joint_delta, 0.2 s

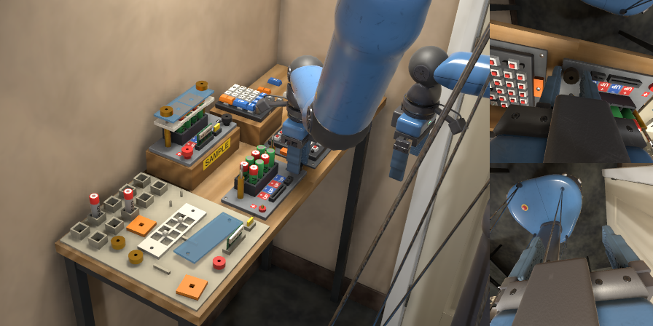R joints 1 -47 129 0 -82 -1, 151 -216 98, 0 0 -100, 0 -100 0, 94. L joints -51 20 61 0 -81 -123, 370 -148 36, 0 0 -100, -9 100 0, 32. Torso joints 833. Base. Camera -169 864 876, 45 -67 -60, -82 -58 3

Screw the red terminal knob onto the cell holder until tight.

R497500500500500503500 L506479556500464524500
